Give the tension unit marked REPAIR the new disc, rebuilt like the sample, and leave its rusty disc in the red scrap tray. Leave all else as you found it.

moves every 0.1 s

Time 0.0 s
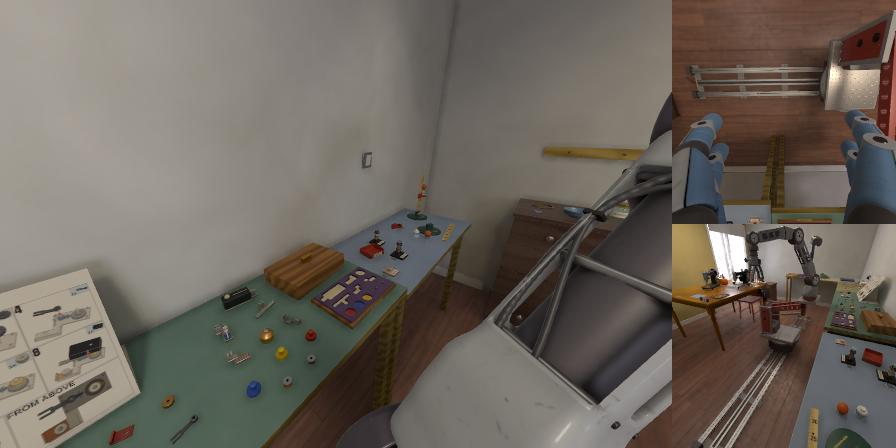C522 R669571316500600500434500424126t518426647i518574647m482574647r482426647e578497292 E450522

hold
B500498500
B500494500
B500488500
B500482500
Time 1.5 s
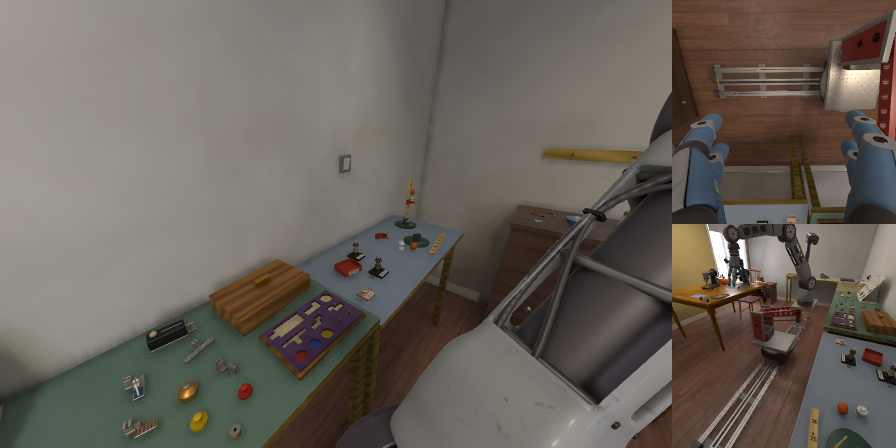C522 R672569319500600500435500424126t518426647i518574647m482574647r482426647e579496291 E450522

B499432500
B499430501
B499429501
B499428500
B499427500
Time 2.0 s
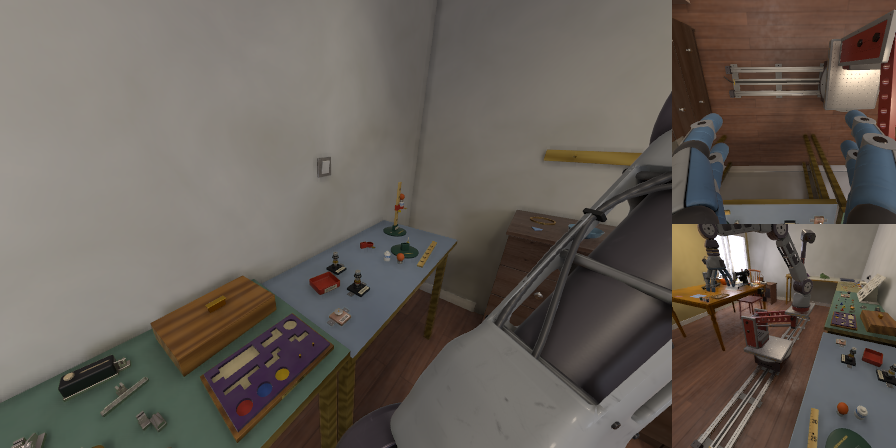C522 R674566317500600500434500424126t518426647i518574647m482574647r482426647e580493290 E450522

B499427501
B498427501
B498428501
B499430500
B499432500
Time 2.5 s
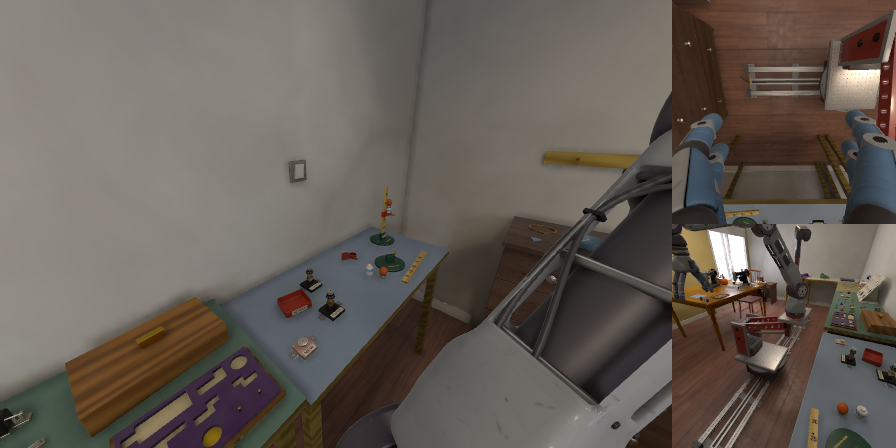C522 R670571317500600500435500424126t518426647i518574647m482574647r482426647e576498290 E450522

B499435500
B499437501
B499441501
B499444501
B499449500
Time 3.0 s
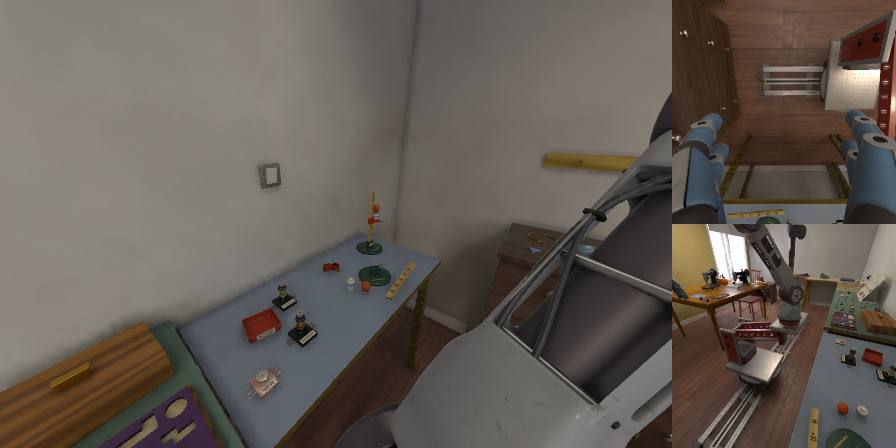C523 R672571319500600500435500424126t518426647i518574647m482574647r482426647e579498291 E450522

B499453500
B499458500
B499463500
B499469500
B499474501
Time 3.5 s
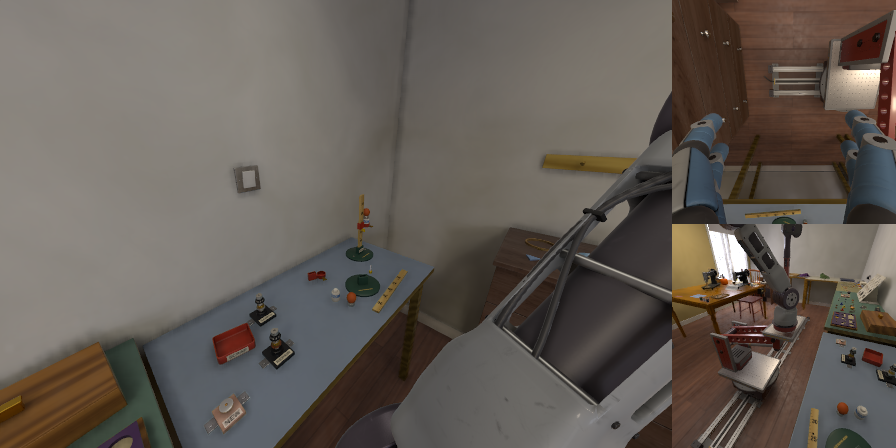C522 R665567316500600500435500424126t518426647i518574647m482574647r482426647e574494291 E450522

B500480501
B500486500
B499492500
hold
hold
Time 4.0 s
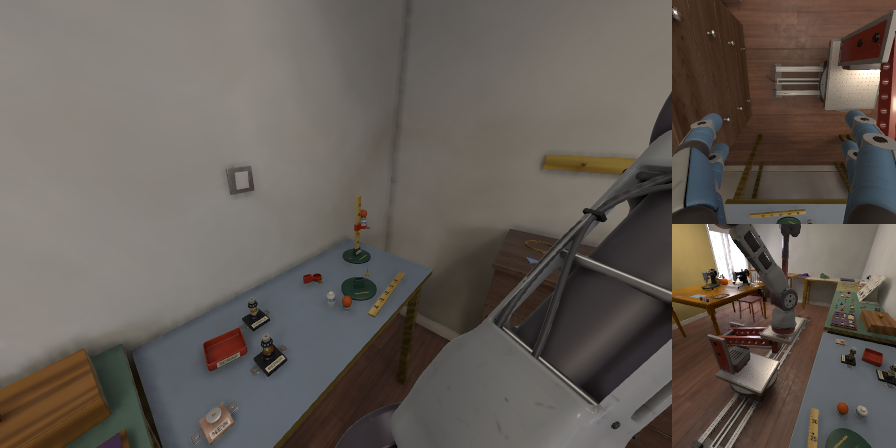C522 R668572319500600500435500424126t518426647i518574647m482574647r482426647e577499295 E450522

hold
hold
E501501
E512514
E533540
E556568
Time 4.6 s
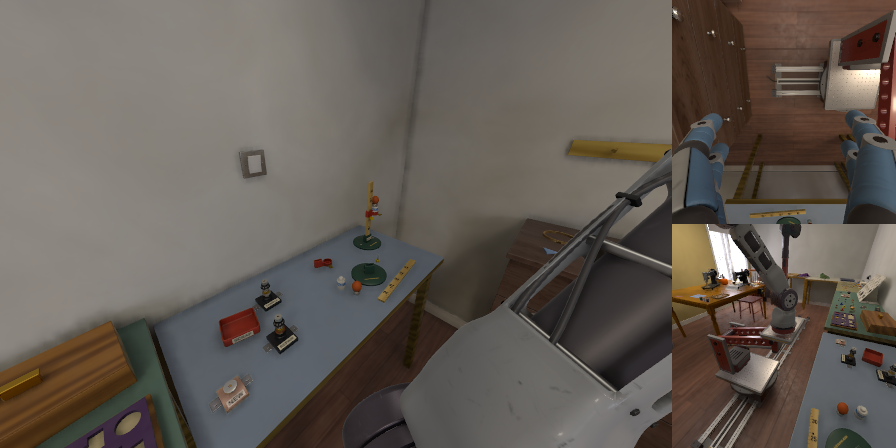C525 R675568310500600500432500427126t518426647i518574647m482574647r482426647e583495289 E455527

E568582
E562575
E540549
hold
hold
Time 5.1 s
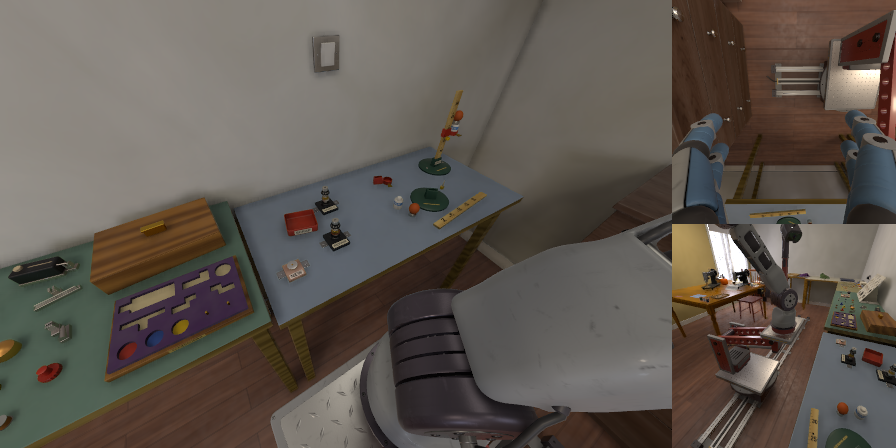C545 R688561259500600500414500449126t518426647i518574647m482574647r482426647e594488265 E469545

hold
hold
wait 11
R492502507t500502500i500498500m500498500r500502500
R482504515500499500500t500505500i500495500m500495500r500505500
R471506524500497500500t500509500i500492500m500492500r500508500
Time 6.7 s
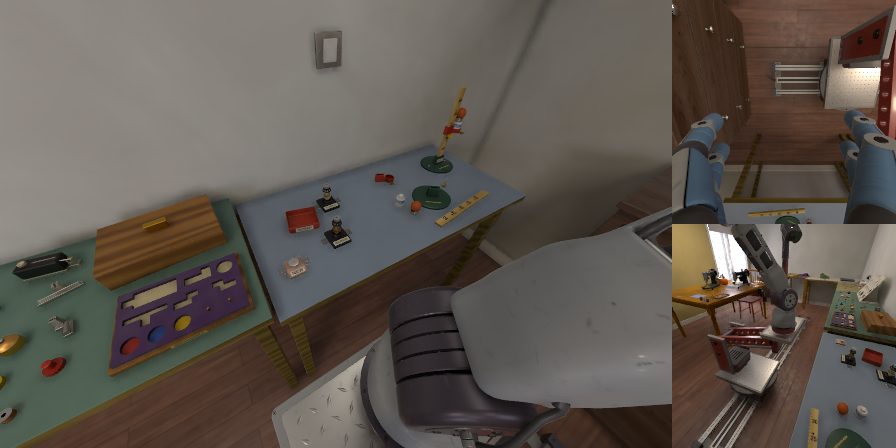C545 R685561261500600500414500449126t518428647i518571647m482571647r482429647e591485266 E469545

R463509531500496500500t500510500i500490500m500490500r500510500
R455510538500494500500t500510500i500489500m500489500r500511500
R451511540500493500500t500507500i500489500m500489500r500511500
R449512540500493500500t500506500i500489500m500489500r500511500
R449512540500493501500t500505500i500489500m500489500r500511500
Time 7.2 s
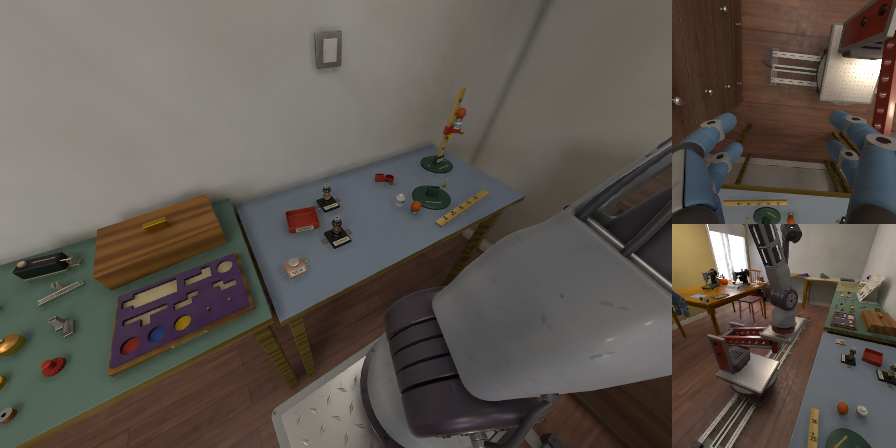C545 R661567281501600499420500440097t518442647i518555647m482555647r482445647e571474273 E469545

R449511540501492501500t500506500i500489500m500489500r500511500
R449511539501490500500t500507500i500489500m500489500r500511500
R448511538500489500500t500508500i500489500m500489500r500511500
R448512537500489501500t500508500i500489500m500489500r500511500
R448512536501488501500t500509500i500488500m500488500r500512500
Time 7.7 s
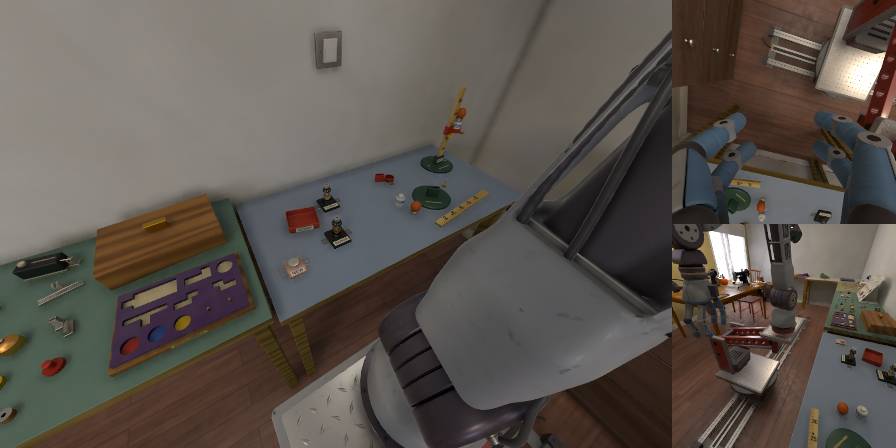C545 R632574303500600499432500426070t518453647i518539647m482539647r482461647e551469276 E469545

R447511536501487501500t500509500i500488500m500488500r500512500
R446511535500486501500t500509500i500488500m500488500r500512500
R446512534500485501500t500509500i500494500m500494500r500506500
R445512534501484500500t500510500i500495500m500495500r500505500
R445512533501483501500t500511500
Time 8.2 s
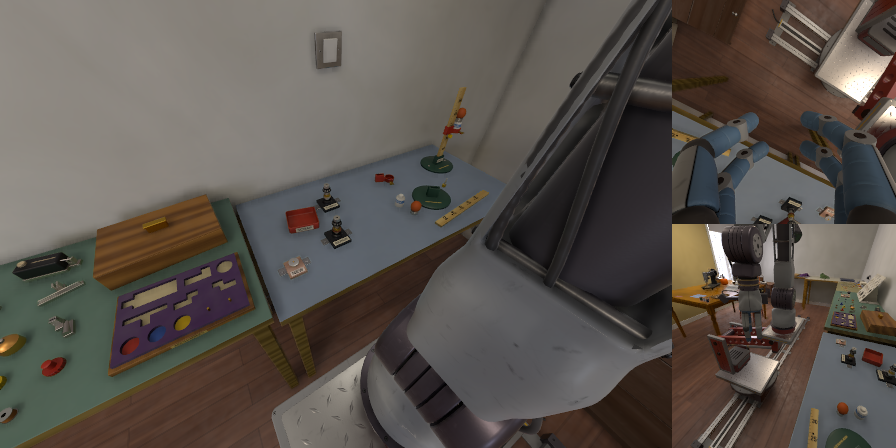C545 R603580322501600499455500411042t518467647i518525647m482525647r482475647e538467274 E469545

R444511531501482501500t500504499i500493498m500493498r500507498
R444511531501481501500t500514495i500479492m500479492r500521492
R442511529501481501500t500503500i500501500m500501500r500499500
R442512528500480501500
R441512527500479501500
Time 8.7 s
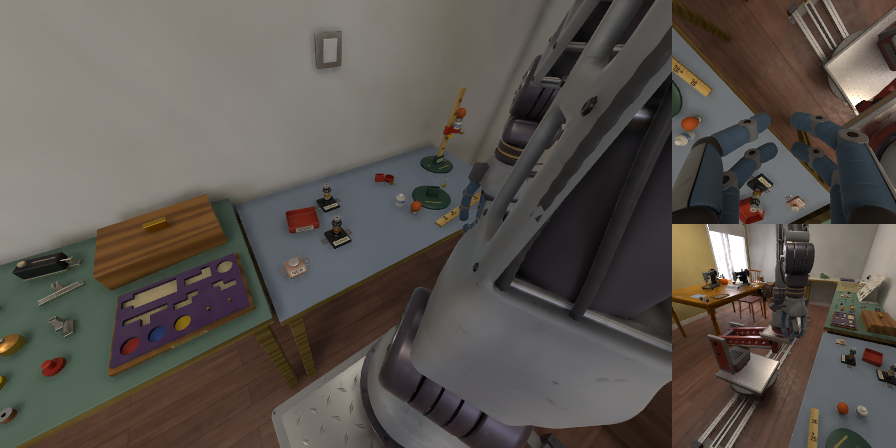C545 R571586338501600499489499401025t518478646i518519645m482519645r482481645e534467272 E469545

R441512526501479501500
R440511524501479501500
R439511522500479501500
R438512519500480501500
R438512517501481501500
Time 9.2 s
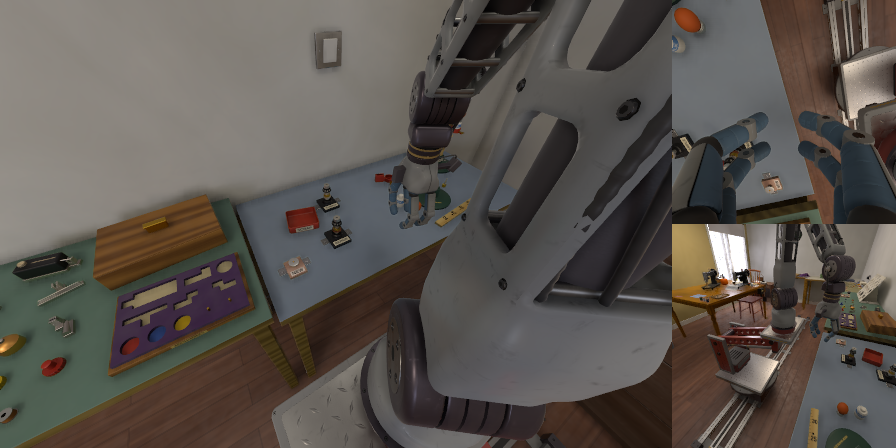C545 R538593350501600499528499404032t518476647i518524647m482524647r482476647e532467280 E469545

R437511515501481501500
R437510513500481502500
R444509509500484502500
R453508506500488501500
R465506504500492501500
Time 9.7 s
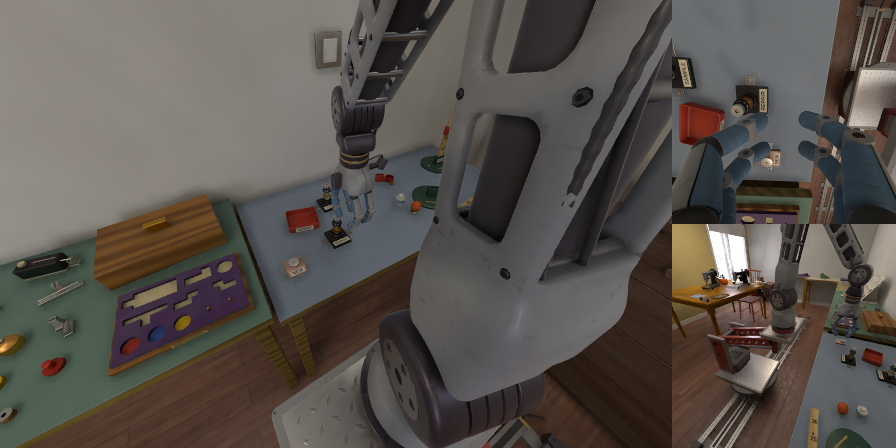C545 R507598356501600500556499417032t518476647i518524647m482524647r482476647e525469290 E469545

R476504503500495501500
R488501502500497501500
R496501501
hold
hold
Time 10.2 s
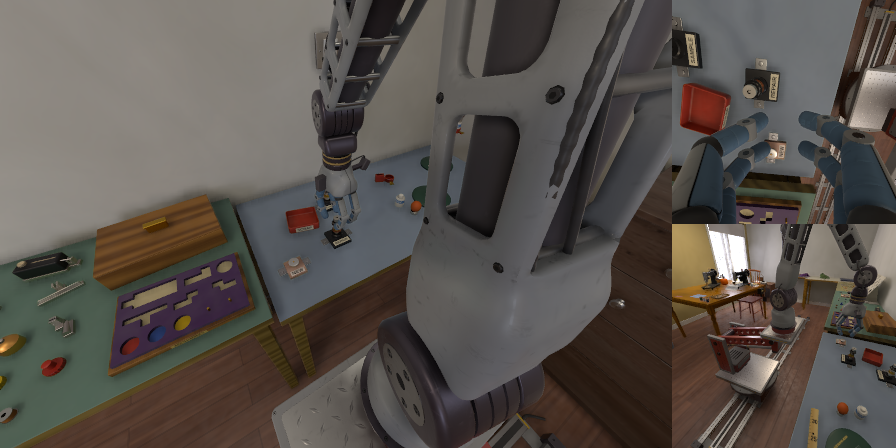C545 R501599356500600500560500420032t518476647i518524647m482524647r482476647e523470293 E469545

R498504508500502500500
R496509517500503500500
R494513523500503500500
R493513526501503500500
R494512522501504500500
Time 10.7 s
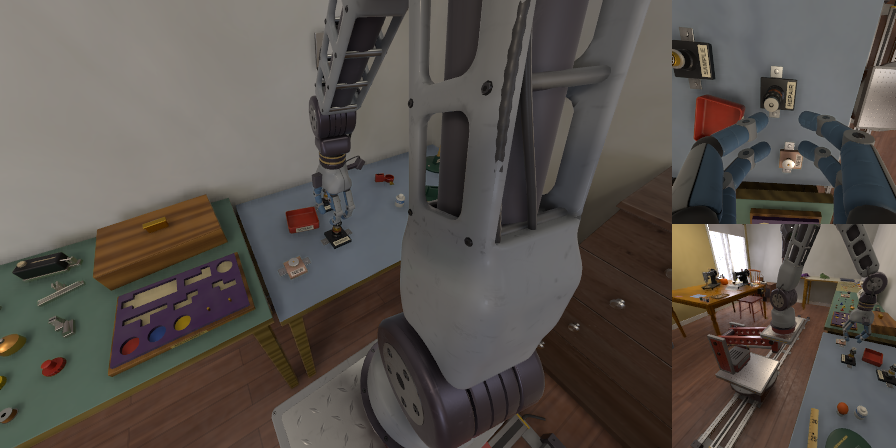C545 R498605367500600500556500417032t518476647i518524647m482524647r482476647e519473303 E469545

R496508515
R498504508500502500500
hold
hold
hold
R500504500
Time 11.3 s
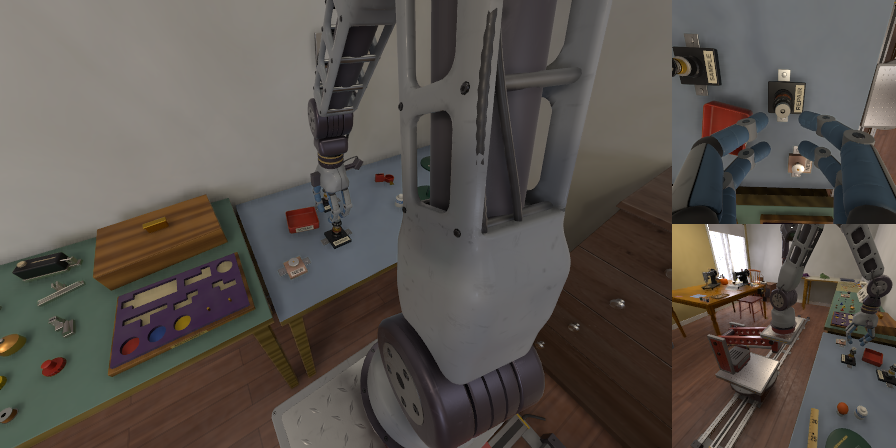C545 R497607370500600500554500416032t518476647i518524647m482524647r482476647e518475308 E469545

R500508500
R500511500
R499513500
R499513500
R500510500t500502500i500498500m500498500r500502500
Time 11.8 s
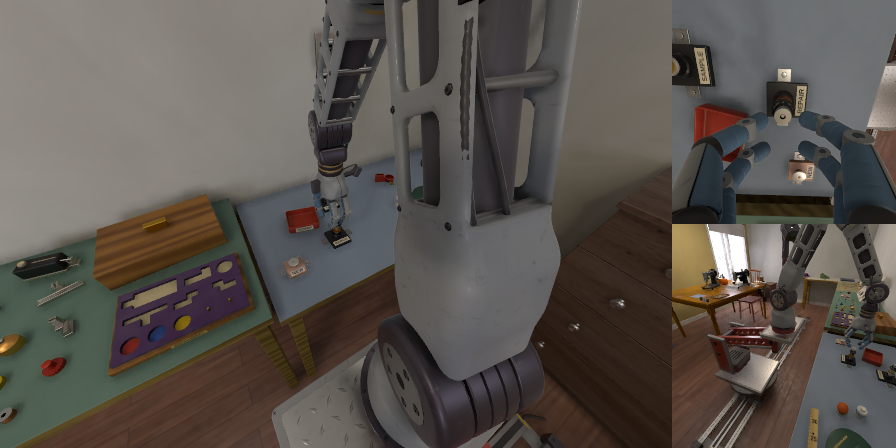C545 R497613370500600500554500416032t518476647i518524647m482524647r482476647e516477312 E469545

R500507500t500506500i500495500m500495500r500505500
R500505500t500509500i500491500m500491500r500509500
R500503500t500511500i500489500m500489500r500511500
Rt500506500i500495500m500495500r500505500
Rt500500499i500499500m500494500r500506500
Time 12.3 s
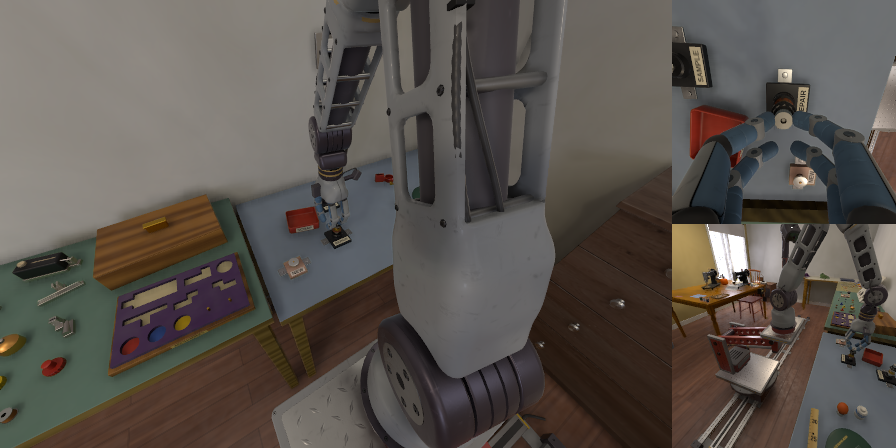C545 R497615370500600500554500416016t518484648i518516648m482514647r482486647e516478313 E469545

Rt500507497i500490496m500493497r500507497
R500500499500497501500t500514494i500481492m500485493r500515493
R501500498500484501500t500519492i500475488m500480489r500520489
R504500496500470500500m500485492r500515492
R506500496500456500500t500518492m500486493r500514493
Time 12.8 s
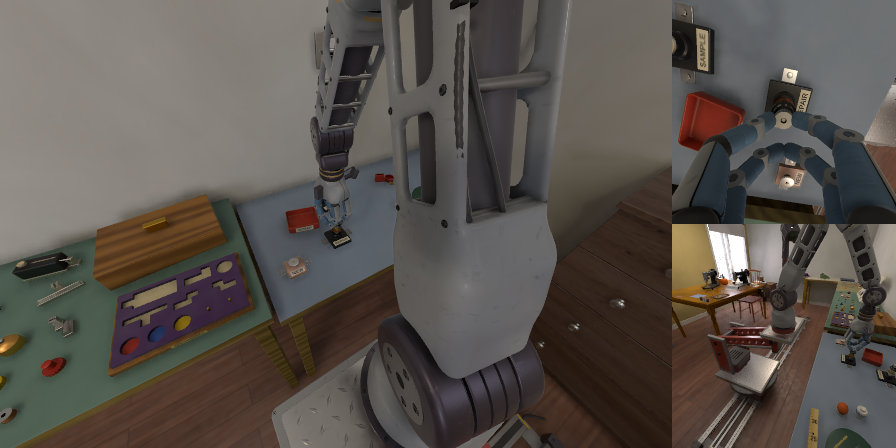C545 R498615369500600500572500431014t519485647i518515646m482505643r482494643e516478313 E469545

R508500496500446500500
R509500497500442500500
R509500499500442500500
R509500501500442500500
R509500503501441500500
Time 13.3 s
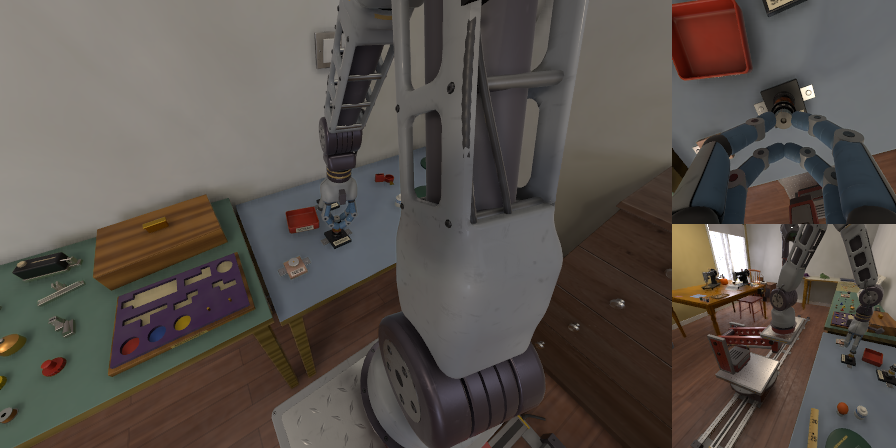C545 R502615368499600500596501529014t519485647i518515646m482505643r482495643e519477312 E469545

R508500505501441500500
R506500507500442499500
R505499508500442499500
R503499509500441500500
R501500510500441500500
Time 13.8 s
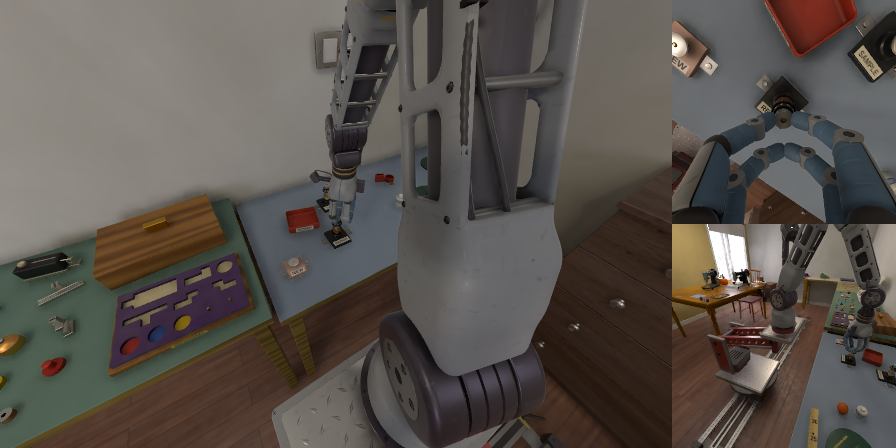C545 R505615372500600499517501599014t519485647i518515646m482505643r482495643e520478314 E469545

R499500509500442500500
R497499509500442500500
R495499508500442500500
R493500507501441500500
R492500505501441500500
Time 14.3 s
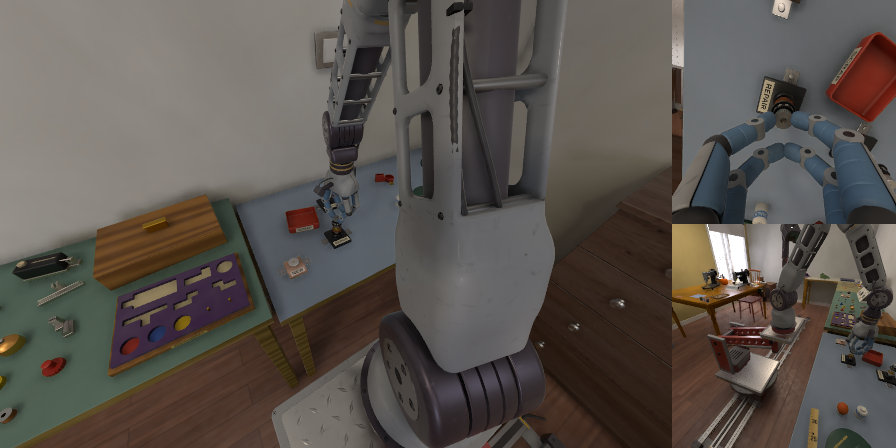C545 R504615376500600500420500559014t519485647i518515646m482505643r482495643e518479317 E469545

R491499503500442500500
R491500501500442500500
R491500499500442500500
R491499497500442500500
R492500495500441500500
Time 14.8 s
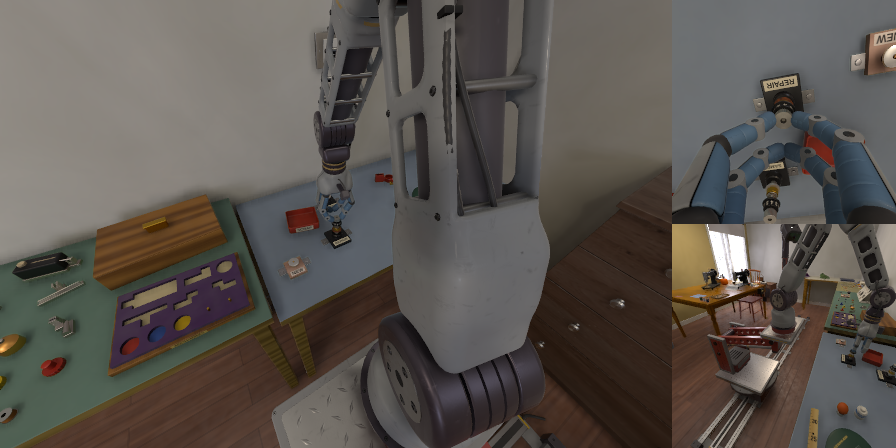C545 R499615376500600500410500455014t519485647i518515646m482505643r482495643e516480317 E469545

R493500494500441500500
R495499492500442500500
R497500491500444500500
R498500492500451500500
R499500494500461500500
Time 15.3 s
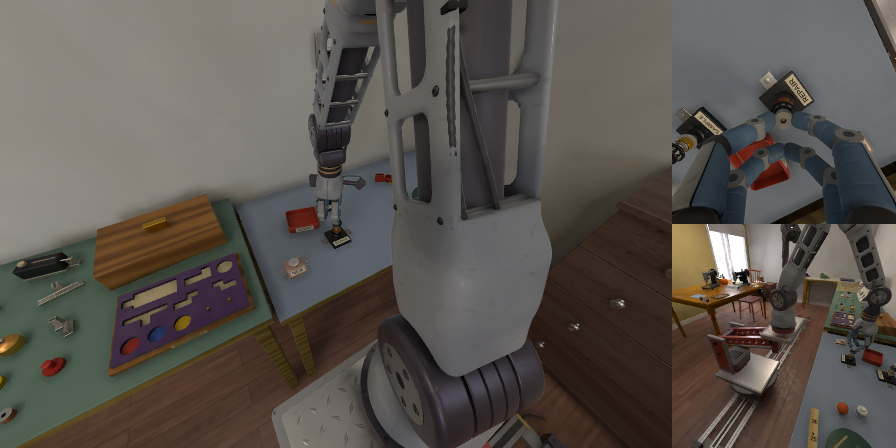C545 R496615373500600501494500400014t519485647i518515646m482505643r482495643e516479315 E469545

R500500496500478500500
hold
R500500500500499500500
hold
hold
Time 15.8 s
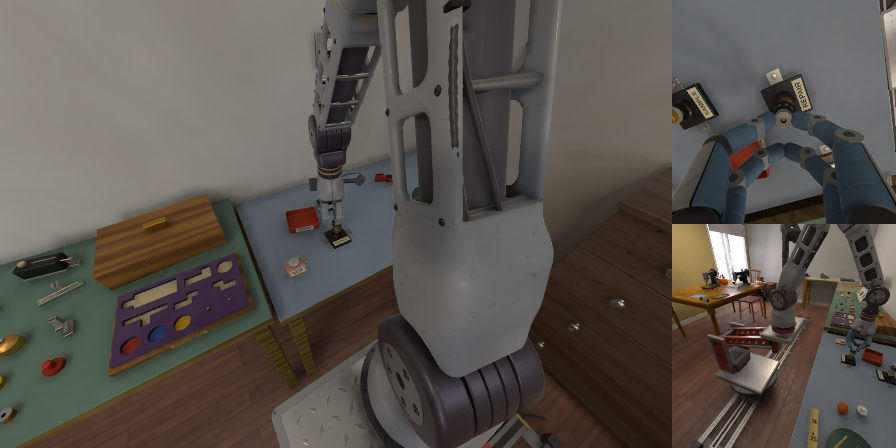C545 R496615372500600501514501401014t519485647i518515646m482505643r482495643e516478314 E469545

R500500500500503500500t500514494i501482492m500490495r500510495
R500500501500508500500t500505499i500493498m500496499r500504499
R500500503500519500500t500499500i500501500m500501500r500499500
R500500505500532500500
R501500507500544500500t500499499
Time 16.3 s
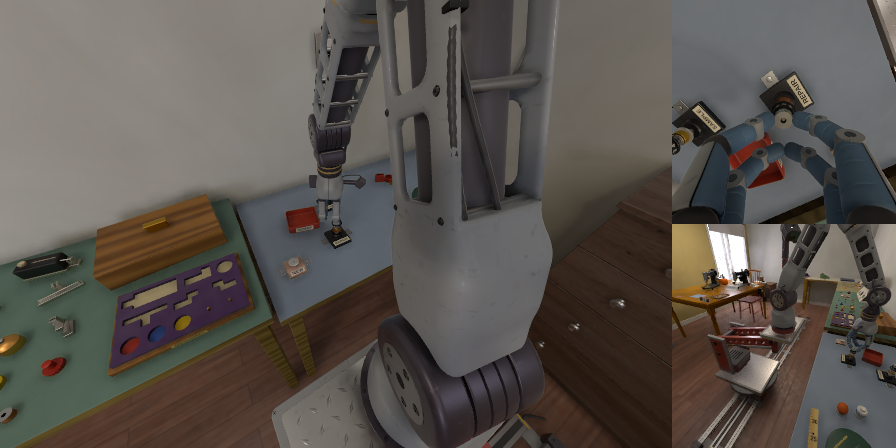C545 R496615373500600501485501401018t519483647i518517647m482507644r482493644e516479315 E469545

R503500508499553500500i500501500m500501500r500499500
R505500507499557500500t500498500i500503500m500503500r500497500
R506500506500558500500t500495500i500505500m500508501r500492501
R507500505500558500500m500510502r500490502
R508500503500558500500t500498499i500502499m500509502r500491502
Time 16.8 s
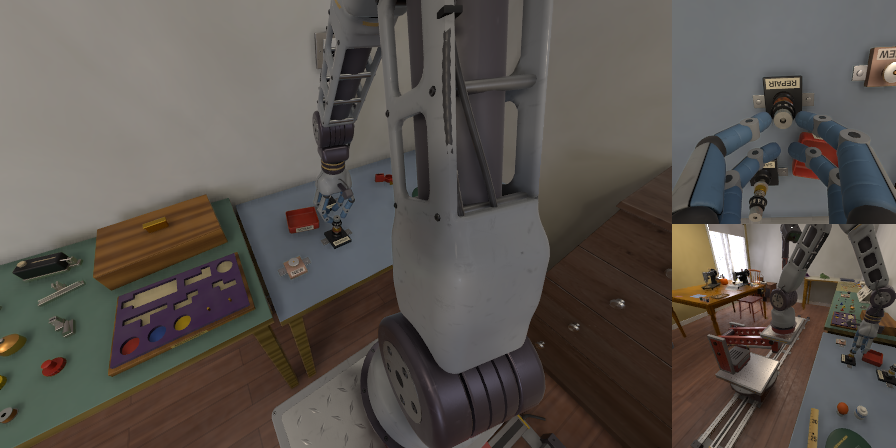C545 R499615377500600500407500463026t519479647i518521647m482513644r482486644e516480317 E469545

R509500501500558500500t500501500m500506502r500494502
R509500500500558500500i500499500m500504501r500496501
R509500498500558500500
R508500495500558500500
R507500494500558500500
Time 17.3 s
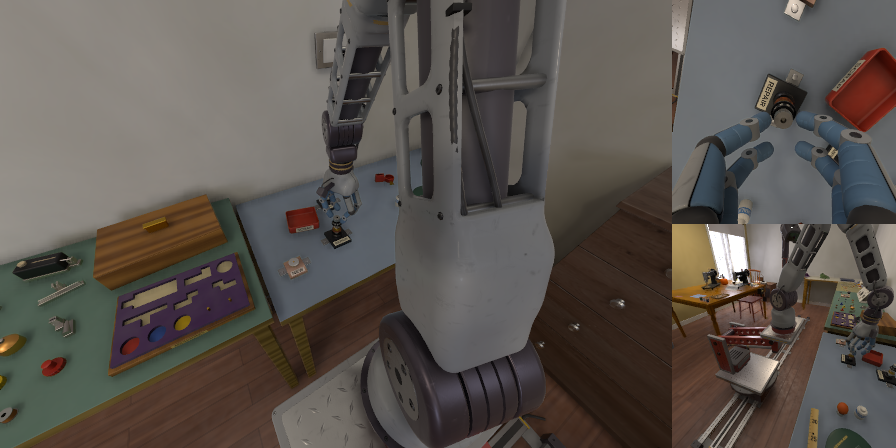C545 R504615376500600500425500566025t519480647i518521647m482520646r482480646e519479317 E469545

R505500493500558500500
R503500492500558500500
R502500491500558500500
R500500491500558500500
R498500491500558500500
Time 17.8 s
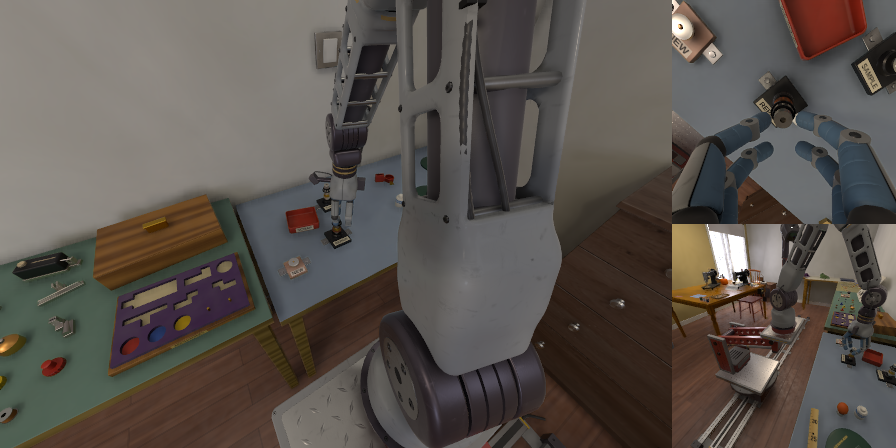C545 R505615371500600500524500597025t519480647i518520647m482520646r482480646e520478314 E469545

R496500492500558500500
R494500493500558500500
R493500495500558500500
R492500496500558500500
R491500498500558500500
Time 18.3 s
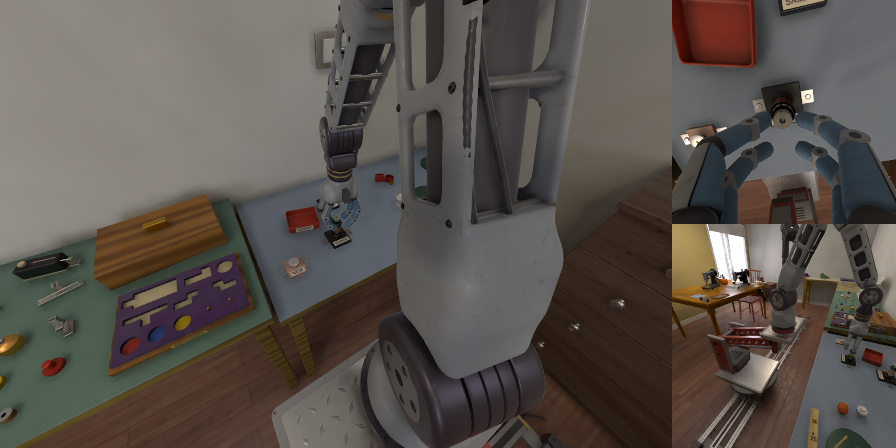C545 R502615368500600500597500523025t519480647i518520647m482520646r482480646e518477312 E469545

R491500500500558501500
R491500502500558501500
R492500503500556500500t500502500i500498500m500499500r500501500
R494500504500549500500t500506500i500495500m500496500r500504500
R496500504500539500500i500495500
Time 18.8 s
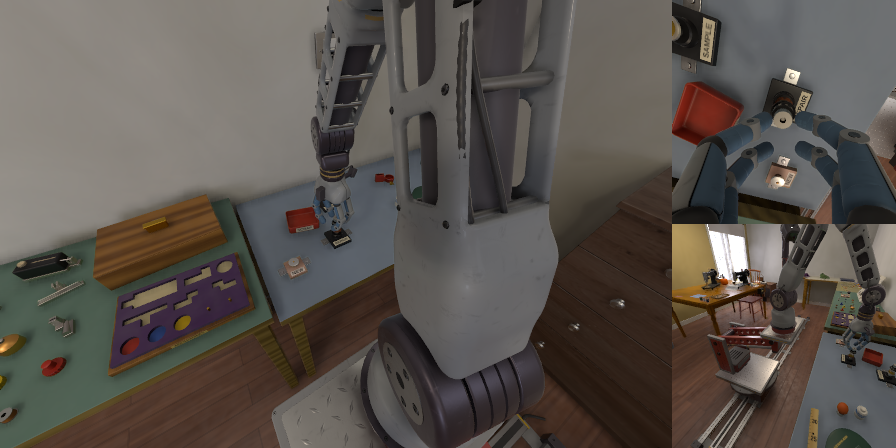C545 R498615369500600500569501428021t519482647i518519647m482519646r482481646e516478313 E469545

R498500503500522500500t500506500i500495500m500496501r500504501
R500500500500505500500t500500499i500498500m500496500r500504500
R502500498500486500500i500500499m500495500r500505500
R504501496500469500500t500507498i500493498m500495498r500505498
R506500496500455500500t500512496i500487495m500490495r500510495
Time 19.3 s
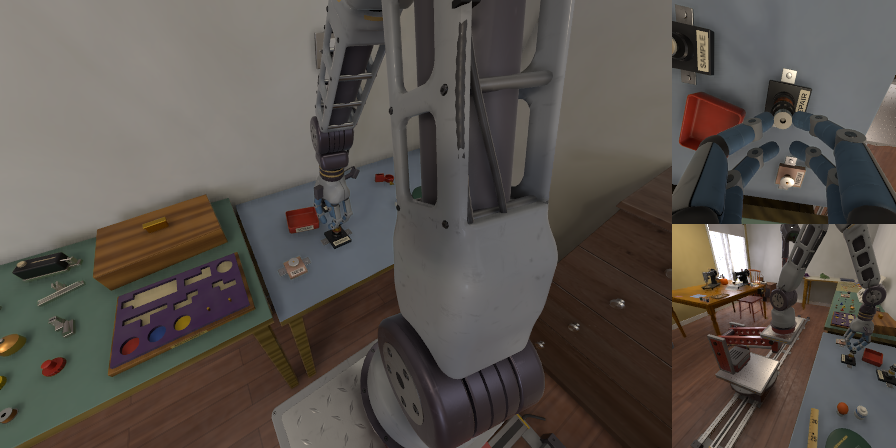C545 R498615369500600500572501431017t519483647i518516646m482513646r482487646e517478313 E469545

R507500496500446500500t500515495i500482493m500487494r500513494
R509500497500443500500
R509500499500442499500
R509500501500441499500
R509500503500441500500
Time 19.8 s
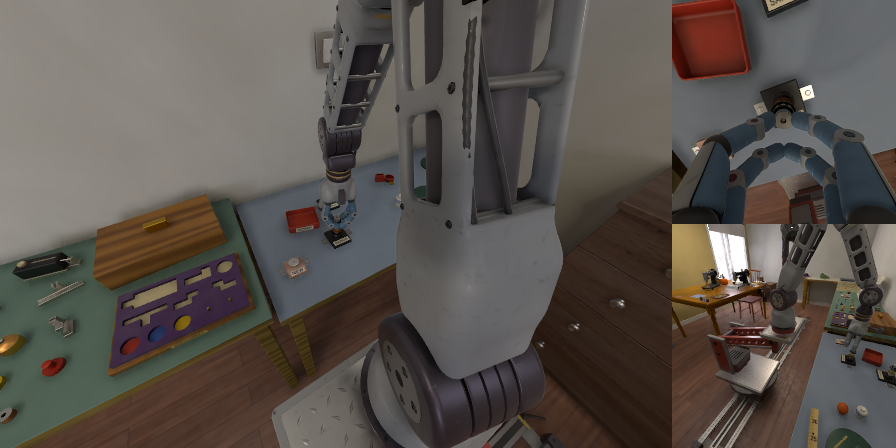C545 R502615368500600500596500529014t519485647i518515646m482506643r482494643e518477312 E469545

R508500505500442500500
R506500507500442500500
R505500508500441500500
R503500509500441500500
R501500509500442499500
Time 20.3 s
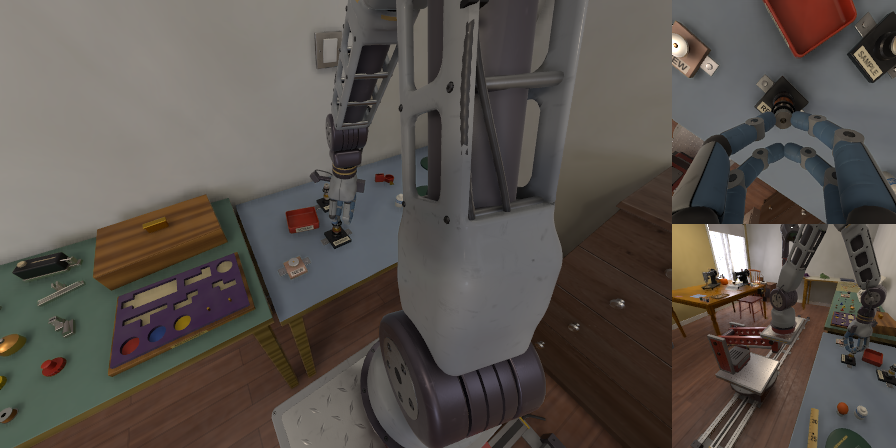C545 R505615372500600499517501599014t519485647i518515646m482506643r482494643e520478314 E469545

R499500509500442499500
R497499509500441500500
R495499508500441500500
R494500506500442500500
R492500505500442500500
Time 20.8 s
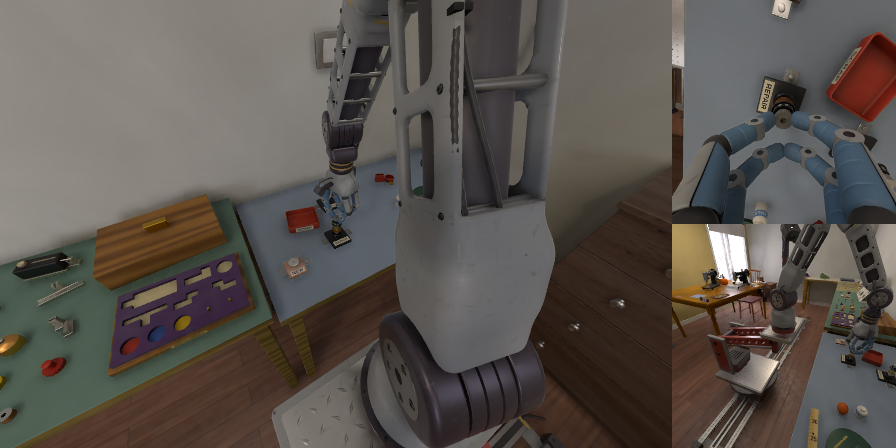C545 R504615376501600500420501560014t519485647i518515646m482506643r482494643e518479317 E469545

R491500503500441500500
R491500501500441500500
R491500499500442500500
R491499497500442500500
R492499495500442500500
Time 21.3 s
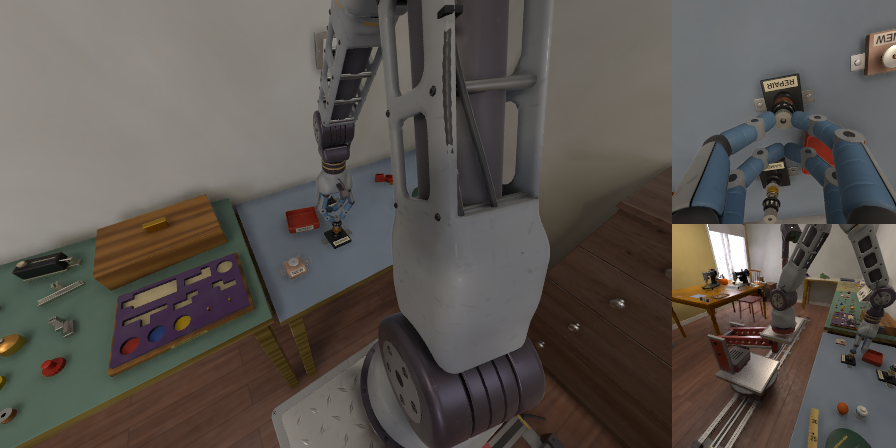C545 R499614376501600500410501456014t519485647i518515646m482506643r482494643e516480317 E469545

R493500494500441500500
R495500492500441500500
R497500491500443500500
R498500492500451500500
R500500494499462500500
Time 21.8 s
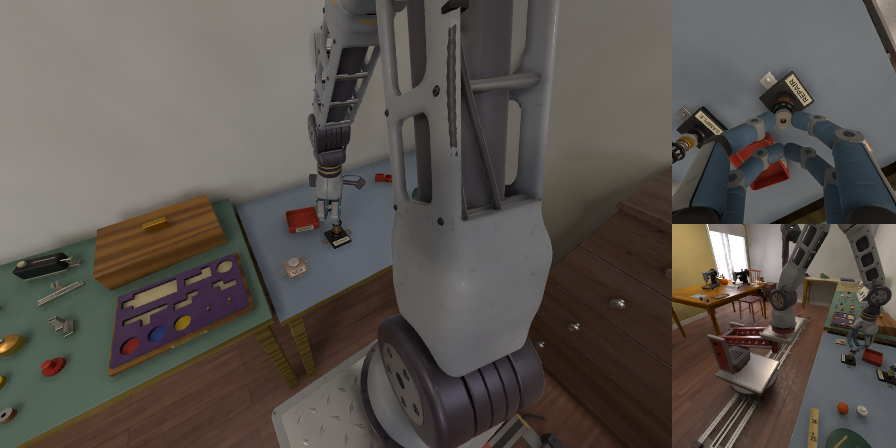C545 R496614373500600501494501400014t519485647i518515646m482506643r482494643e516479314 E469545

R500500496499478500500
hold
hold
hold
R500500500500503500500t500507498i500492497m500497499r500503499
